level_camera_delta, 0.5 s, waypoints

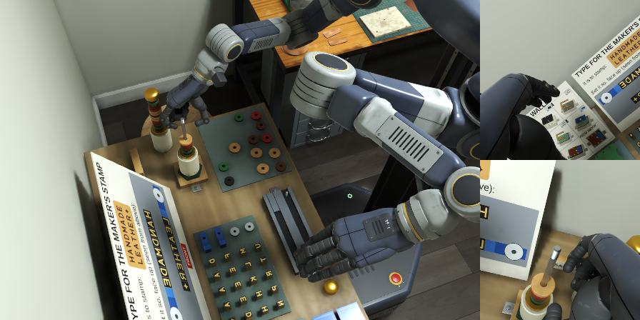R -132 1015 732, 6 93 -36, -99 0 -16, 26, tips 17 18 106, 16 75 107, 7 44 74, -10 40 66, -21 40 59. L 153 761 301, -25 97 -5, 95 26 18, 96, tips 15 12 123, 21 -106 124, 4 -106 125, -13 -107 122, -28 -104 102. Base. Camera 2022, 0 85 53, 100 0 0

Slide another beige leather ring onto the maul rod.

R532500539503458503499t499501499i500501500m500500500r500500500l500499501 L500500501 B500500500
